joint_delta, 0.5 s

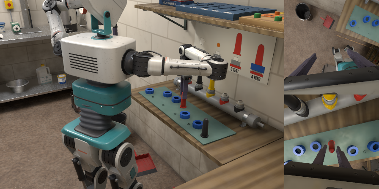R joints 82 65 -84 118 87 -91 104, 397 -285 83, 0 0 -100, -78 -63 0, 40. L joints 145 47 -108 115 -48 97 -116, 328 196 325, 0 0 -100, 0 -100 0, 128. Torso joints 391. Base. Camera -879 -827 718, 76 49 -42, 54 -84 -1

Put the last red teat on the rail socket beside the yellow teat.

R460498483495459541499500
